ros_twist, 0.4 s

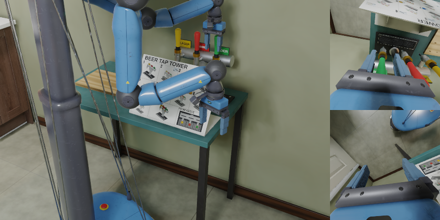R 290 -401 206, 1 -1 -100, 0 100 -1, 94. L 637 -61 331, 2 0 -100, -34 94 -1, 50. Base. Camera -616 -1202 969, 55 66 -50, 76 -64 -1

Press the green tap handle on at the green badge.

right_twist: {linear: {x: 0.000, y: 0.000, z: 0.000}, angular: {x: 0.00, y: 0.00, z: 0.00}}
right_gripper: {position: 0.094}
left_twist: {linear: {x: -0.115, y: 0.035, z: 0.055}, angular: {x: -0.24, y: -0.52, z: 0.00}}
left_gripper: {position: 0.050}
cmd_vel: {linear: {x: 0.000, y: 0.000}, angular: {z: 0.000}}
